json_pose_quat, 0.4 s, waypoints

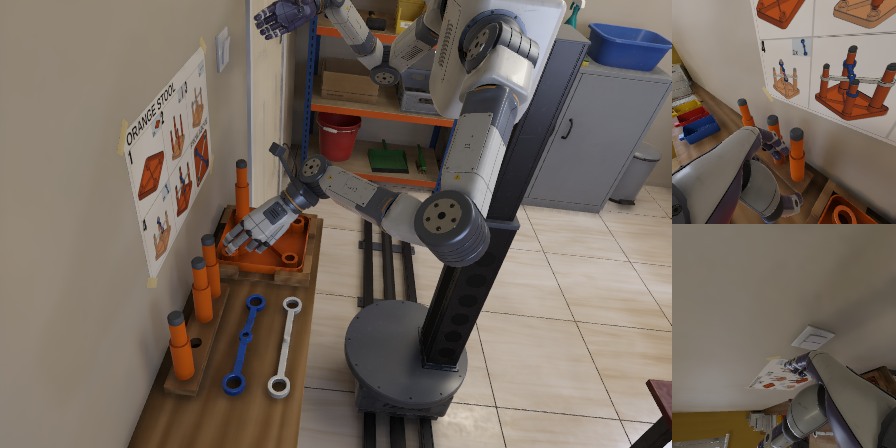R 505 -66 545, -3 99 14, 90 8 -43, 96, tips 15 -12 123, 21 106 124, 4 106 125, -13 107 122, -28 104 102. L 523 319 174, 48 -22 -85, -49 -87 -5, 54, tips 15 -12 124, 24 -82 125, 6 -81 125, -10 -40 66, -21 -39 60. Base. Camera 347 1073 839, -2 -78 -62, -99 -5 10
{"right": {"position": [0.505, -0.066, 0.545], "rotation": [0.644, -0.552, -0.356, -0.392], "gripper": 0.096, "thumb": [0.015, -0.012, 0.123], "index": [0.021, 0.106, 0.124], "middle": [0.004, 0.106, 0.125], "ring": [-0.013, 0.107, 0.122], "little": [-0.028, 0.104, 0.102]}, "left": {"position": [0.523, 0.319, 0.174], "rotation": [0.048, 0.928, -0.252, 0.270], "gripper": 0.054, "thumb": [0.015, -0.012, 0.124], "index": [0.024, -0.082, 0.125], "middle": [0.006, -0.081, 0.125], "ring": [-0.010, -0.040, 0.066], "little": [-0.021, -0.039, 0.060]}, "base": [0.000, 0.000, 0.000]}

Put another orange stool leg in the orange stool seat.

{"right": {"position": [0.506, -0.066, 0.544]}, "left": {"position": [0.543, 0.433, 0.138], "rotation": [0.067, 0.902, -0.164, 0.394], "gripper": 0.055, "thumb": [0.016, -0.012, 0.124], "middle": [0.006, -0.082, 0.125], "little": [-0.021, -0.039, 0.059]}}
